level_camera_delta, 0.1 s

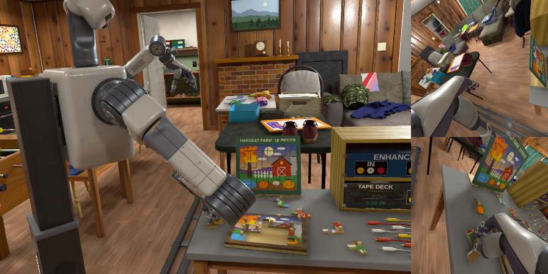R -7 587 1111, 0 100 0, 79 0 61, 6, tips 15 36 125, 24 57 126, 7 58 125, -10 40 66, -21 39 60. L -106 164 1527, 0 100 0, -82 0 -58, 96, tips 15 12 123, 21 -106 124, 4 -106 125, -13 -107 122, -28 -104 102. Base. Camera 611, -1 25 97, 100 6 0

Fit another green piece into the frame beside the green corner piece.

R500500500500500500494t500505500i500495500m500497500r500500499l500500500 L500500500 B500500500
